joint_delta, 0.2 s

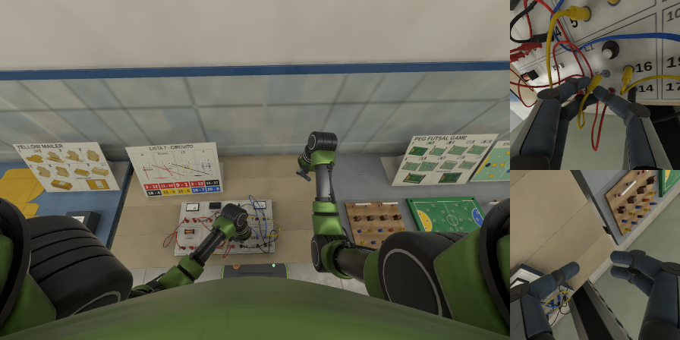R joints 1 5 105 11 -107 124, 445 -261 257, -31 -40 -86, -41 -76 50, 39, tips 0 -29 130, 12 28 131, -12 28 131. L joints -35 -18 98 21 -87 103, 244 107 84, -5 41 -91, -41 -84 -35, 0, tips 0 6 143, 12 -14 148, -12 0 143. Torso joints 836. Base. Head 0 62. Camera 96 0 1024, 47 0 -88, 0 -100 0

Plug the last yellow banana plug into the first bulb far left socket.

R500500500500500500499t500500500i500500500m500500500 L476499504497514522500t500492496i500515494m500502499 B500500500
